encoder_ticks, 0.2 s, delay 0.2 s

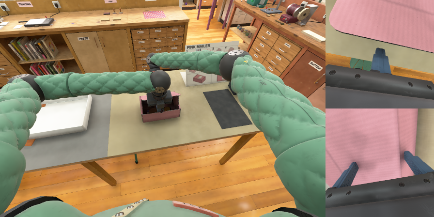R joints 81 5 -107 57 118 -105 -53, 789 61 119, -68 -16 -72, 70 18 -70, 110. L joints 70 36 -86 125 63 -95 100, 600 43 189, 14 4 -99, 23 -97 -1, 0. Torso joints 817. Base. Head 2 50. Camera 144 6 751, 63 2 -77, 4 -100 0
2966,2108,831,2694,3396,855,1447,110,2843,2456,1068,3466,2765,971,3189,0,817,0,0,2048,2074,2617

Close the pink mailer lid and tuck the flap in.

2967,2110,831,2700,3394,859,1451,110,2828,2433,1100,3372,2882,992,3119,0,817,0,0,2048,2073,2617
